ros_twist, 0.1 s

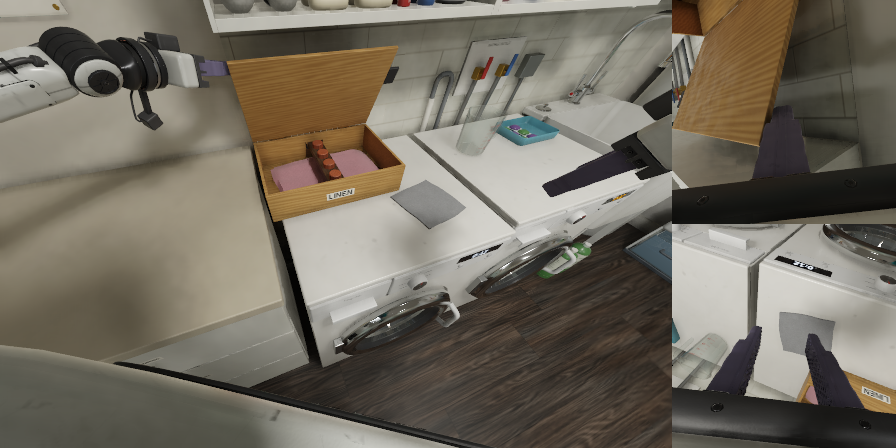R 493 -299 260, 50 0 -86, -50 82 -29, 52. L 684 357 327, 94 -24 -24, 25 97 1, 0. Base. Camera 146 15 480, 64 12 -76, 18 -98 0

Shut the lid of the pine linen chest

right_twist: {linear: {x: 0.000, y: 0.000, z: 0.000}, angular: {x: 0.00, y: 0.00, z: 0.00}}
right_gripper: {position: 0.052}
left_twist: {linear: {x: -0.118, y: -0.083, z: -0.098}, angular: {x: 0.10, y: 0.27, z: 0.04}}
left_gripper: {position: 0.000}
cmd_vel: {linear: {x: 0.000, y: 0.000}, angular: {z: 0.00}}
